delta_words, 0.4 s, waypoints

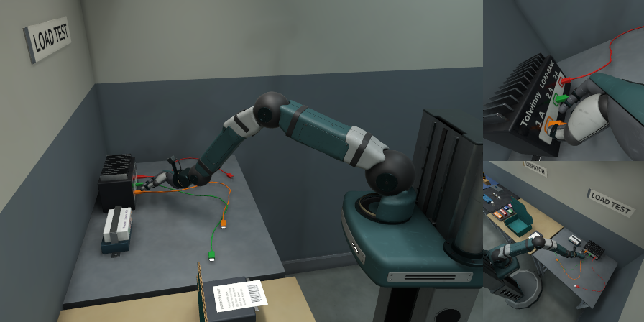R -347 634 1125, -91 36 -20, -13 21 97, 15, tips 16 26 125, 15 68 125, 6 43 74. Base. Camera 705, 0 43 90, 100 0 0

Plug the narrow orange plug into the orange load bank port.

R right 20 up 35 away 5 cw 1 close 1t499501500i500499500m500500500 B500500500
